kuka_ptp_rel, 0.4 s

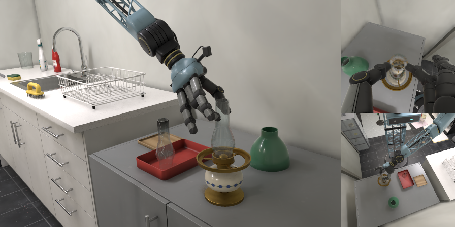R joints -38 78 -59 119 -54 -15 -130, 665 -275 261, 27 -65 -71, -92 -39 0, 36, tips 0 -31 176, 30 96 176, 0 28 178, -30 106 171. Torso joints 784. Camera 98 -941 529, 50 81 -29, 84 -54 -6

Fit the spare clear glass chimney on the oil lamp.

PTP_REL {A1 -4.32, A2 -0.91, A3 1.17, A4 1.15, A5 0.51, A6 2.72, A7 1.58}
GRIP(47.8)
SET_thumb({thumb_x 0.0, thumb_y -8.5, thumb_z 0.8})
SET_index({index_x 0.0, index_y 8.7, index_z -5.1})
SET_middle({middle_x 0.0, middle_y 10.4, middle_z -0.2})
SET_ring({ring_x 0.0, ring_y 6.1, ring_z -4.0})
